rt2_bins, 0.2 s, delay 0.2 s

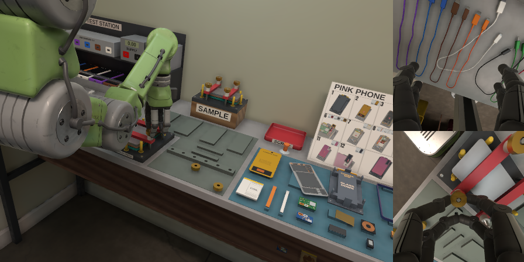R 490 -65 79, 0 0 -100, 60 80 0, 18, tips 17 -16 146, 18 18 146, -18 5 141, -18 -4 141. L 496 480 146, 0 0 -100, 50 -87 0, 126, tips 18 74 147, 18 -74 147, -18 -74 147, -18 74 147. Base. Camera -122 -545 498, 77 43 -46, 54 -84 11

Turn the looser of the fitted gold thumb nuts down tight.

0 127 127 128 128 128 107 247 128 128 128 128 128 128 128 128 128 128 128 128 128 128 128 128 128 128 0 128 128 128 128 128 128 128 128 128 128 128 128 128 128 128
